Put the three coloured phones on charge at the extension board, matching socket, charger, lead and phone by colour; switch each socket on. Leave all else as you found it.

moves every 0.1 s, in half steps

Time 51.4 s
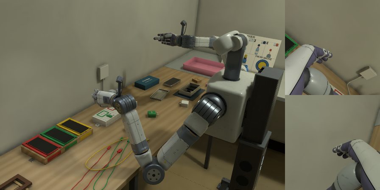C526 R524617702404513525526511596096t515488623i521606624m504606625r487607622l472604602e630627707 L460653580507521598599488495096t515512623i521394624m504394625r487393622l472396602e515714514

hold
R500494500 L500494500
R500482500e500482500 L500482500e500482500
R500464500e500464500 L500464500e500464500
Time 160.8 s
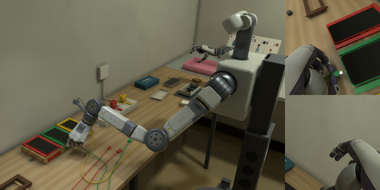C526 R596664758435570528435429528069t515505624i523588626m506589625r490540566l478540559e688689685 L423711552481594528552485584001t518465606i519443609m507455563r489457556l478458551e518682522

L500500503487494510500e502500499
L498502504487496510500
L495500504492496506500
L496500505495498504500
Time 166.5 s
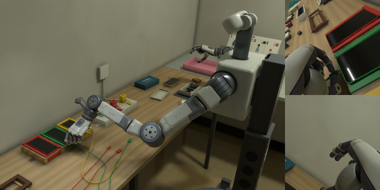C526 R596664758435570528435429528069t515505624i523588626m506589625r490540566l478540559e687689685 L422711553485599500559509581001t520465606i519443609m507455563r489457556l478458551e513678528

L500498503495500496500
L498498504495500496500
L497500502
L494500502
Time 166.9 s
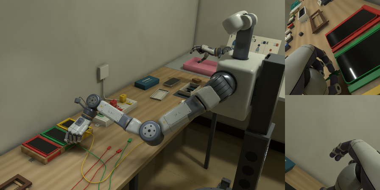C526 R596664758435570528435429528069t515505624i523588626m506589625r490540566l478540559e687689685 L421711553487599497559510580001t520465606i519443609m507455563r489457556l478458551e512677530

L494500502t500492497i501509494
L495500504t500491496i501511493
Lt501489495i501512492
Lt502487493i502513491
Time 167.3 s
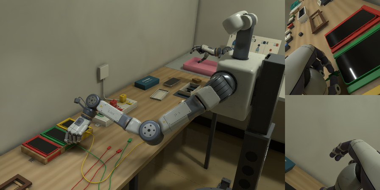C526 R596664758435570528435429528069t515505624i523588626m506589625r490540566l478540559e687689685 L421711553487599497559510580001t519465607i518443609m507455563r489457556l478458551e512677530

Lt502486492i503514491
Lt502485491
Li502514490
L497500502500500497500
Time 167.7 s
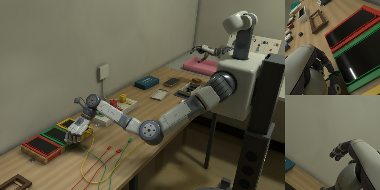C526 R596664758435570528435429528069t515505624i523588626m506589625r490540566l478540559e687689685 L421711554487599497559510580001t519465607i518443609m507455563r489457556l478458551e512677530

L496500501502496493500
L496498501503494490500
L495498504503492490500
L495500504502494493500
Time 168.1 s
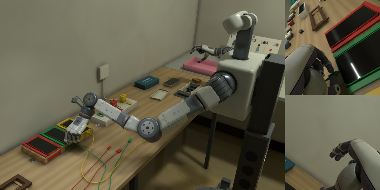C526 R596664758435570528435429528069t515505624i523588626m506589625r490540566l478540559e687689685 L421710554493600498556505583001t518465607i518443609m507455563r489457556l478458551e510676533

L495500504
L495500504502500499500
hold
hold
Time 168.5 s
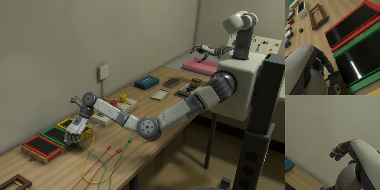C526 R597664758434570528435429528069t515505624i523588626m506589625r490540566l478540559e687689685 L421711554494600499555504583001t518465607i518443609m507455563r489457556l478458551e510675534

L500500500
L504500499
L505500496
Lt502486492i503512493
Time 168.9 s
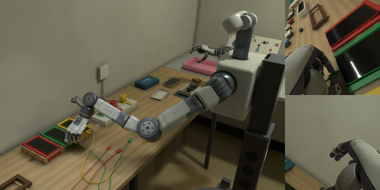C526 R596664758435570528435429528069t515505624i523588626m506589625r490540566l478540559e688689685 L422710553494600499556504583001t519465607i518443608m507455563r489457556l478458551e510676533

Lt501491495i502508496
Lt500492496i501507497
Li501507496
hold
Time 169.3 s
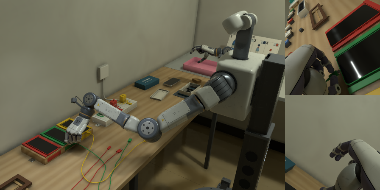C526 R596664758435570528435429528069t515505624i523588626m506589625r490540566l478540559e688689685 L422710553494600499556504583001t519465607i518443609m507455563r489457556l478458551e510676533

hold
L500502500503504498500
L498502501506510498500
L499500498506510498500
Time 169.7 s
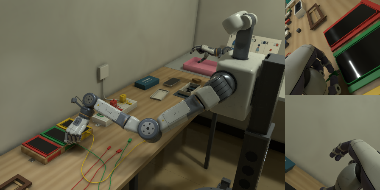C526 R596664758435570528435429528069t515505624i523588626m506589625r490540566l478540559e687689685 L422711553495600501559501581001t519465607i518443609m507455563r489457556l478458551e510676532

L499500498506510498500
hold
hold
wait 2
L498500501500502500500
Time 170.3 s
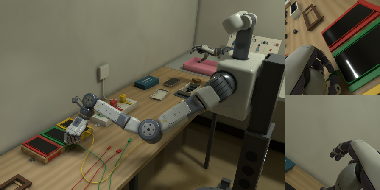C526 R596664758435570528435429528069t515505624i523588626m506589625r490540566l478540559e687689685 L421711553496600504561499579001t519465607i518443609m507455563r489457556l478458551e511676531

L497500502
L494500505
hold
Lt500492495
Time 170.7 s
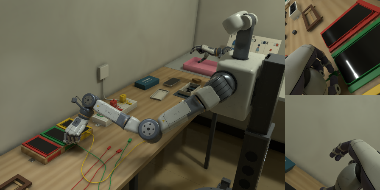C526 R596664758434570528435429528069t515505624i523588626m506589625r490540566l478540559e687689685 L421711553497600504562499578001t518465607i518443609m507455563r489457556l478458551e511675531

Lt501490494i502509494
Lt501489494i502510494
Lt502488493i503512493
Lt502486492i503514491
